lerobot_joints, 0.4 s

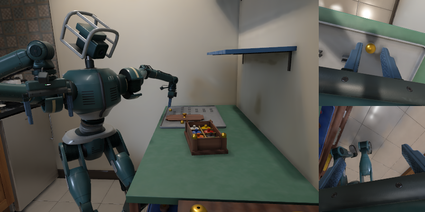R joints 115 62 -86 114 -68 109 -125, 372 -273 270, 0 0 -100, 0 -100 0, 110. L joints 77 138 -113 54 110 -79 -43, -215 709 55, -13 -13 -98, -72 70 0, 36. Torso joints 310. Base. Camera 1141 -403 443, -78 58 -22, 60 79 -5
{"right_j1.pos": 114.8, "right_j2.pos": 62.2, "right_j3.pos": -85.8, "right_j4.pos": 113.5, "right_j5.pos": -68.0, "right_j6.pos": 108.8, "right_j7.pos": -124.5, "right_grip.pos": 100, "left_j1.pos": 77.1, "left_j2.pos": 138.3, "left_j3.pos": -112.8, "left_j4.pos": 54.0, "left_j5.pos": 109.7, "left_j6.pos": -78.9, "left_j7.pos": -43.1, "left_grip.pos": 33, "t1.pos": 309.7, "forward.pos": 0.0, "left.pos": 0.0, "turn_left.pos": 0.0}

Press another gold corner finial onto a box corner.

{"right_j1.pos": 114.8, "right_j2.pos": 62.2, "right_j3.pos": -85.8, "right_j4.pos": 113.5, "right_j5.pos": -68.0, "right_j6.pos": 108.8, "right_j7.pos": -124.5, "right_grip.pos": 100, "left_j1.pos": 80.9, "left_j2.pos": 136.5, "left_j3.pos": -115.6, "left_j4.pos": 52.0, "left_j5.pos": 108.4, "left_j6.pos": -76.7, "left_j7.pos": -42.7, "left_grip.pos": 33, "t1.pos": 309.7, "forward.pos": 0.0, "left.pos": 0.0, "turn_left.pos": 0.0}
